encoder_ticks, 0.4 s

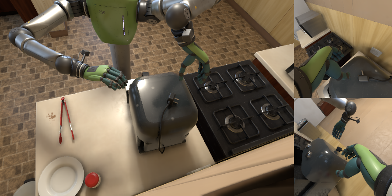R joints 90 29 -82 91 -36 21 120, 568 117 319, 21 72 -67, 4 67 74, 60, tips 15 9 125, 21 84 126, 4 85 126, -12 84 122, -28 85 109. L joints -33 132 51 92 86 -98 129, 564 396 400, 40 -7 -92, 2 -100 9, 61, tips 15 -9 125, 21 -85 125, 4 -84 125, -13 -85 122, -28 -87 109. Camera 954 230 876, -52 1 -86, -8 100 6
3068,2374,1111,3080,1635,2286,3414,60,15,9,125,21,84,126,4,85,126,-12,84,122,-28,85,109,1669,3555,2633,3095,3028,928,3511,61,15,-9,125,21,-85,125,4,-84,125,-13,-85,122,-28,-87,109

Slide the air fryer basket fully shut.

3087,2473,976,3376,1593,1944,3404,44,16,18,124,21,78,125,4,80,125,-12,82,122,-28,85,109,1723,3510,2620,3089,3017,905,3445,61,15,-9,124,21,-85,125,4,-83,125,-13,-85,122,-28,-87,109
